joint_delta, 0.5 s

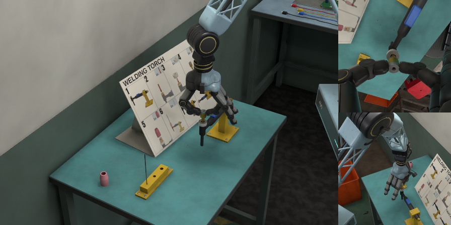R joints 53 34 44 127 -39 37 -154, 535 -135 190, -5 1 -100, -99 10 5, 15, tips 0 -22 157, 30 103 174, 0 17 160, -30 100 175. Torso joints 586. Camera 631 1297 1196, 1 -82 -57, -100 -1 0

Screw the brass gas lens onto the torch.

R489509487501487489511485t500505498i500505496m500491495r500500500
